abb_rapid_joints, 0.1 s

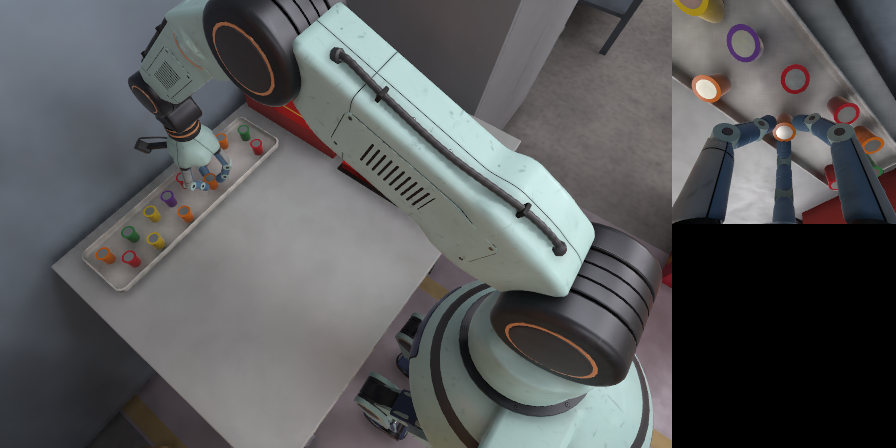R joints -1 54 72 0 46 77, 601 15 816, 0 0 -100, 24 -97 0, 23, tips 0 -19 147, 17 10 147, -17 10 147. Torso joints 285. Base. Camera 84 231 1514, 30 -37 -88, -79 -61 -1
MoveAbsJ [-1.3,54.0,72.4,0.1,46.2,77.1], vmax, fine, tool0;
g_MoveTo 22.6;
Set_thumb [0.0,-18.6,147.4];
Set_index [16.9,9.8,147.2];
Set_middle [-17.0,9.9,147.5];
Set_torso [285.4];
Set_base [0.0,0.0,0.0];

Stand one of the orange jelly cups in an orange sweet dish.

MoveAbsJ [-1.1,52.0,73.5,0.1,47.1,76.9], vmax, fine, tool0;
g_MoveTo 4.9;
Set_thumb [0.0,-13.1,143.3];
Set_index [6.9,3.8,142.2];
Set_middle [-8.6,4.9,142.3];
Set_base [0.0,-0.1,0.0];
